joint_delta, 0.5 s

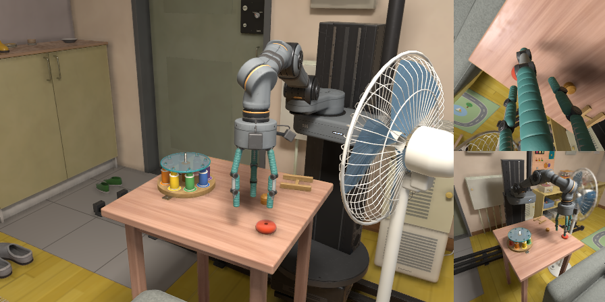R joints 6 -24 54 47 -23 86 -14, 709 152 78, 10 6 -99, 12 -99 -5, 78. Torso joints 627. Base. Camera 1428 682 550, -71 -61 -36, -65 76 0

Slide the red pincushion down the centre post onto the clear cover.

R425533564434426504507500 B500500500
